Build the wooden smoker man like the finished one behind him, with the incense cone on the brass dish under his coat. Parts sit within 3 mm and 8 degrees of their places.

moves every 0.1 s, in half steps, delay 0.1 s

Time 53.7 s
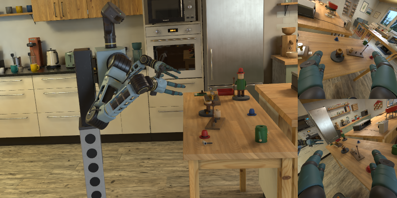C513 R523578650562519576569533435112t519434631i519566631m481566631r481434631e435610643 L536587791577535447459465416112t519566631i519434631m481434631r481566631e430609828

hold
R500494500 L499494502
R500480500e500482500 L499480502e500482500
R497462500e500464500 L500462500e500464500
R497444500e501448498 L498444499e502448501
R497436500e502444494 L498436499e505444504
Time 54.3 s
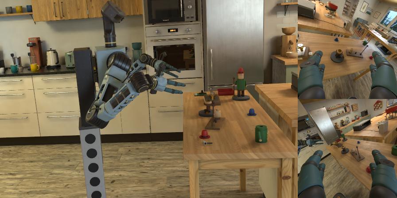C513 R523575650562519576569533435112t519434631i519566631m481566631r481434631e436608642 L536584791577535447459465416112t519566631i519434631m481434631r481566631e431607829

R499438502e502444494 L497438500e505444504
R500444500e501446498 L499444502e502446501
R500456500e498448506 L500456500e494448495
R498472499e495462509 L500472500e492462494
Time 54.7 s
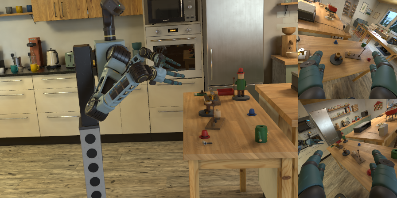C513 R523565650562519576569533435112t519434631i519566631m481566631r481434631e436599641 L536574791577535447459465416112t519566631i519434631m481434631r481566631e431598829

R497488500
hold
hold
hold
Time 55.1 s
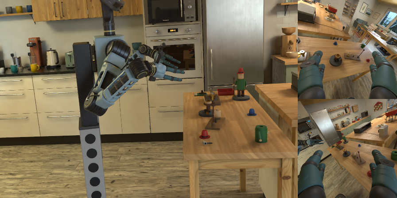C513 R522561650562519576569533435112t519434631i519566631m481566631r481434631e435594643 L536570791577535447459465416112t519566631i519434631m481434631r481566631e430593828

B501498498
B502492492
B505483481
B508473470
B510463459
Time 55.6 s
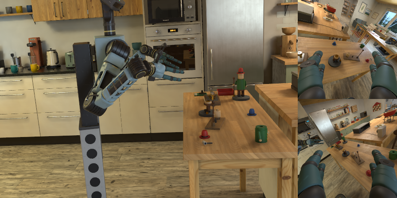C513 R521561647564519574567532434112t519434631i519566631m481566631r481434631e435594640 L539570787576535445456465417112t519566631i519434631m481434631r481566631e434593826

B512454451
B513447443
B515441436
B515437431
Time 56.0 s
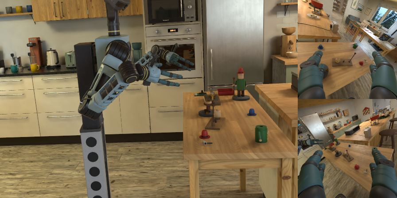C513 R518561618573519565558533425112t519434631i519566631m481566631r481434631e430594624 L554570754568535436446465424112t519566631i519434631m481434631r481566631e455593808

B516434428
B516432427
B516432426
B515434428
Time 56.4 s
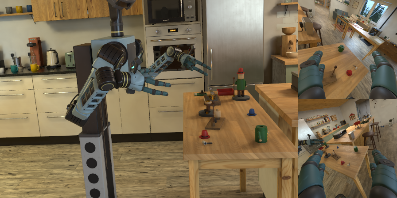C513 R504561578585519549541533415112t519434631i519566631m481566631r481434631e420594601 L567570704554535423431465436112t519566631i519434631m481434631r481566631e481593777

B515437431
B514442437
B513448443
B511456452
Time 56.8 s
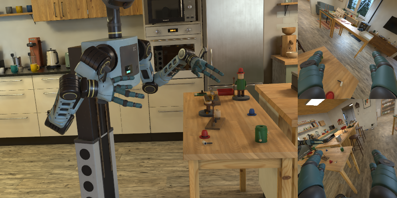C513 R483561541593519531524533409112t519434631i519566631m481566631r481434631e405594582 L570570653537535414420466451112t519566631i519434631m481434631r481566631e500593742

B510464461
B507473471
B505483481
B502493491
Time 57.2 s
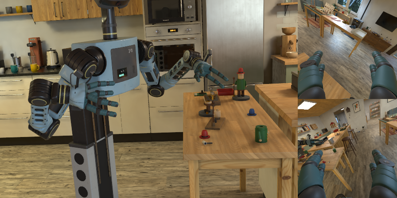C513 R467561522596519520513533406112t519434631i519566631m481566631r481434631e394594572 L566570622527535410415466461112t519566631i519434631m481434631r481566631e508593719

hold
hold
L499500504
hold
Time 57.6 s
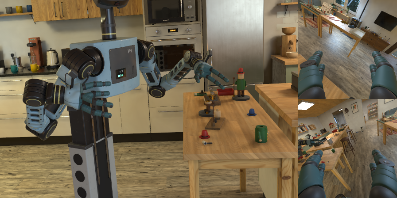C513 R465561521596519518511533406112t519434631i519566631m481566631r481434631e393594571 L566570620526535410414465462112t519566631i519434631m481434631r481566631e509593716

hold
hold
hold
hold
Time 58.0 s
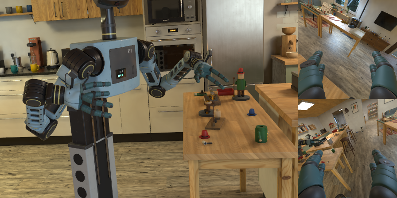C513 R465561520596519518511533406112t519434631i519566631m481566631r481434631e393594571 L566570619526535410414465462112t519566631i519434631m481434631r481566631e509593716

L505508522t500494500i500506500m500506500r500494500
L508518543t500488500i500512500m500512500r500488500
L513532575t500488500i500512500m500512500r500488500
L514540602t500489500i500511500m500511500r500489500
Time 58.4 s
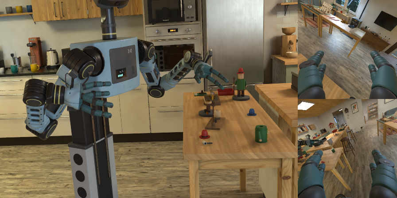C513 R465561521596519518511533406112t519434631i519566631m481566631r481434631e393594571 L566571622526535410414465462105t519560631i519439631m481439631r481561631e506593717

L515546621t500489500i500511500m500511500r500489500
L514550631t500489500i500511500m500511500r500489500
L512552634502500501500t500489500i500511500m500511500r500489500
L510552633505498504500t500489500i500511500m500511500r500489500
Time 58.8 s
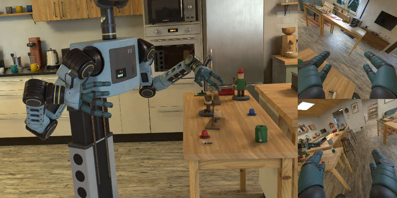C513 R465561521596519518511533406112t519434631i519566631m481566631r481434631e393594571 L569579640526535410414465462077t519546631i519453631m481453631r481547631e493593720

L508550628515492510500t500489500i500511500m500511500r500489500
L506544622523488516500t500488500i500511500m500511500r500489500
L505538610531482523500t500488500i500512500m500512500r500488500
L507534599537478525500t500489500i500512500m500512500r500488500
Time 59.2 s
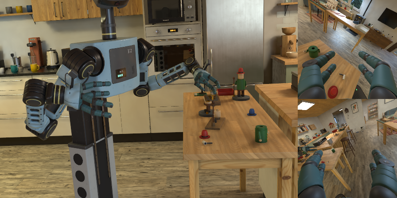C513 R465561521596519518511533406112t519434631i519566631m481566631r481434631e393594571 L570587662527541413417464457051t519532631i519465632m481465632r481535631e485590722

L506530590537476525500t500494500i500507500m500507500r500489500
L509528587538474523500t500497500i500506500m500506500r500494500
L510528586536472522500t500497499i500505499m500505499r500496499
L511530584538470520500t500493498i500510497m500510497r500492497
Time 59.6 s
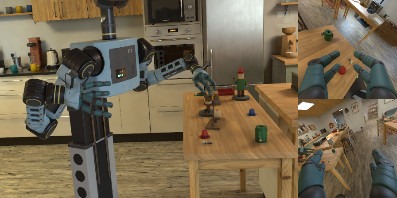C513 R465561521596519518511533406112t519434631i519566631m481566631r481434631e393594571 L571593679530561427429463440030t519522631i519475632m481475632r481523632e483584728

L513530585536470519500t500499500i500502500m500502500r500499500
L515530582536468516500t500502500
L518532582536466516500
L523534579535466514500t500502500
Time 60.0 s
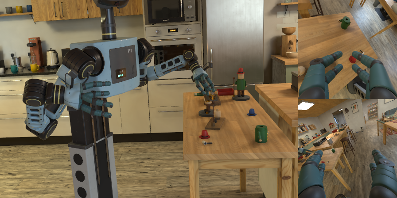C513 R465561521596519518511533406112t519434631i519566631m481566631r481434631e393594571 L573598694533578447445470422023t519519631i519480631m481480631r481520631e483579732

L529538575535466511500
L533544571535466508500
L534554559533466507500
L535564549530468504500
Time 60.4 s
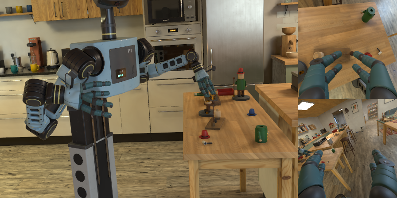C513 R465561521596519518511533406112t519434631i519566631m481566631r481434631e393594571 L578605707535589470463484408026t519521631i519479631m481479631r481521631e486575735

L530572533524474502500e521492507
L524578518518482500500
L515570504511490499500
L506556499
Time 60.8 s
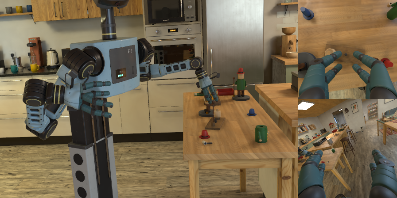C513 R465561521596519518511533406112t519434631i519566631m481566631r481434631e393594571 L583617715536593489479497402026t519521631i519479631m481479631r481521631e489574737

L500534497503498500500
hold
hold
hold
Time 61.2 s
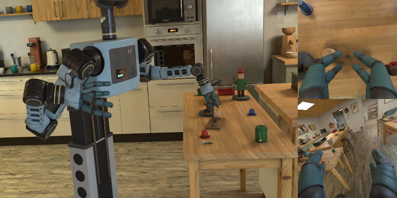C513 R465561521596519518511533406112t519434631i519566631m481566631r481434631e393594571 L584624715537593493481500402026t519521631i519479631m481479631r481521631e490575736

hold
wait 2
L513514497
L522530495
L529552493
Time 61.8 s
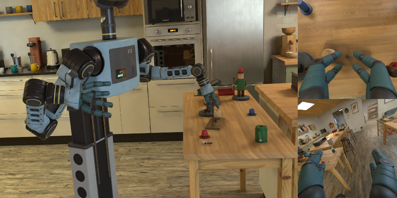C513 R465561521596519518511533406112t519434631i519566631m481566631r481434631e393594571 L585625715536593493481500402026t519521631i519479631m481479631r481521631e490575736

L526566493
L517568496e518510491
L507562498e509510492
L500546500e502508494
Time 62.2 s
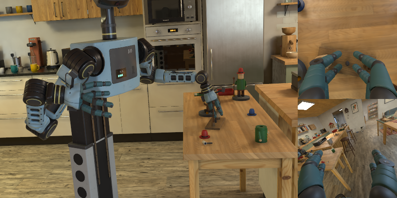C513 R465561521596519518511533406112t519434631i519566631m481566631r481434631e393594571 L589636714536593493481500402026t519521631i519479631m481479631r481521631e495577735

L497534500e501508496
L498518499
hold
L500502500500498500500
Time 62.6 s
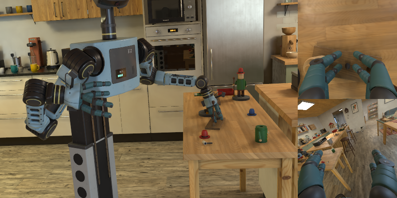C513 R465561521596519518511533406112t519434631i519566631m481566631r481434631e393594571 L589642714537593493481500402026t519521631i519479631m481479631r481521631e495578734

hold
hold
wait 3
Lt500496501i500506500m500506500r500494500
hold
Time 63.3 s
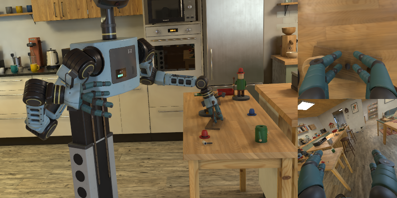C513 R465561521596519518511533406112t519434631i519566631m481566631r481434631e393594571 L589642714537593493482500402026t519521631i519479631m481479631r481521631e495578734

Lt500495500i500506500m500506500r500494500
Lt500494500i500506500m500506500r500494500
Lt500494500i500506500m500506500r500494500
Lt500495500i500506500m500506500r500494500
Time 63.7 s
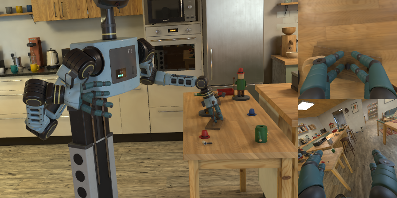C513 R465561521596519518511533406112t519434631i519566631m481566631r481434631e393594571 L589642714537593493482500402014t519516631i519486631m481486631r481514631e495578734

Lt500494500i500506500m500501500r500499500
Lt500494500i500506500r500500499
Lt500494500i500505500m500501499
Lt500498498i500503498m500507497r500493497
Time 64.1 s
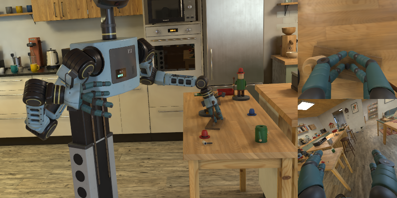C513 R465561521596519518511533406112t519434631i519566631m481566631r481434631e393594571 L589642714537593493482500402000t519508631i519492632m481487632r481514632e495578734

Lt500496497i500508496m500512496r500488496
Lt500499498i500504497m500508497r500491497
L498494499r500492498
L498482499
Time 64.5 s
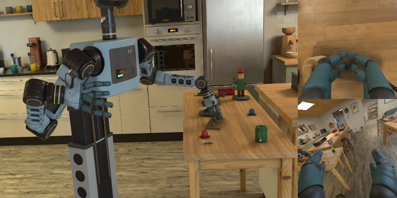C513 R465561521596519518511533406112t519434631i519566631m481566631r481434631e393594571 L589642714536593493482500402000t519507630i519494631m481488632r481512631e495578734

L498466499
L500452500
L500446500
L500450500
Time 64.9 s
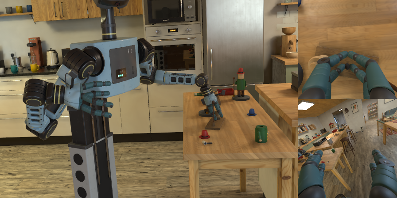C513 R465561521596519518511533406112t519434631i519566631m481566631r481434631e393594571 L589637714537593493482500402000t519507630i519494630m481488632r481513632e495577734

L500462500
L501478498
L501490498
hold
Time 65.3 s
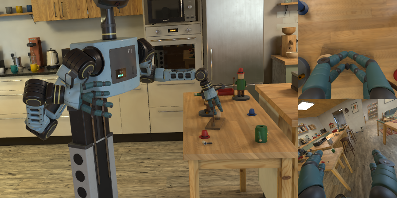C513 R465561521596519518511533406112t519434631i519566631m481566631r481434631e393594571 L589630714537593493482500402000t519507630i519494630m481488632r481512632e495576735

hold
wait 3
L497490516500496500500
L495480535500488500500e485492506
L492464560498466499500e481494505
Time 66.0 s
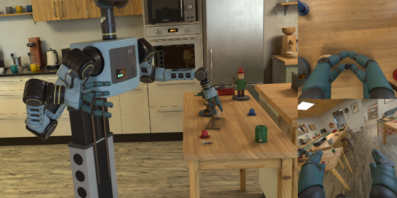C513 R465561521596519518511533406112t519434631i519566631m481566631r481434631e393594571 L589630714537593493482500402000t519507630i519494630m481488632r481513632e495576735

L491454580498442499500
L491448593500422500500
L488446599500414500500
L490446600501410498500
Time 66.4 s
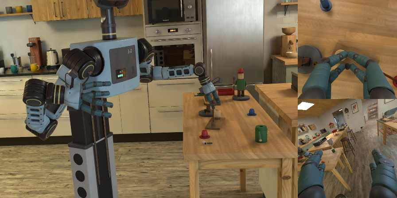C513 R465561521596519518511533406112t519434631i519566631m481566631r481434631e393594571 L588623726538593502509499400000t519507630i519494630m481488632r481512632e492576735

L489448602501408498500e516500500
L490452603502408501500e526494503
L490456603502410501500e536490504
L492464597502416501500e539490503
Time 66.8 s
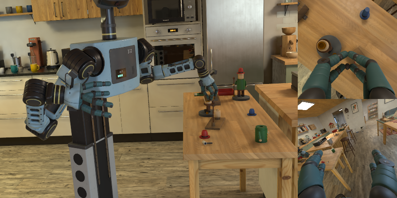C513 R465561521596519518511533406112t519434631i519566631m481566631r481434631e393594571 L586614744532593520557498418000t519507630i519494630m481488632r481512632e493576735

L492474589500426500500e537490502
L493490575500442500500e529492503
L493504559503460500500
L497518539503476500500
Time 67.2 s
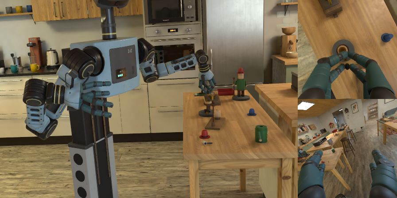C513 R465561521596519518511533406112t519434631i519566631m481566631r481434631e393594571 L584610760520593531587498450000t519507630i519494630m481488632r481512632e499575735

L498524522503488500500
L498520509
hold
hold
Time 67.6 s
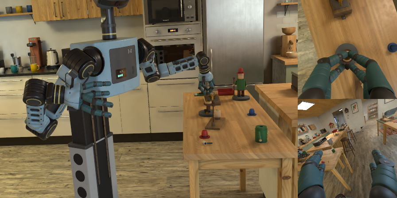C513 R465561521596519518511533406112t519434631i519566631m481566631r481434631e393594571 L584613765516593534592499460000t519507630i519494630m481488632r481512632e500575735

hold
hold
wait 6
L504506511
L509514523
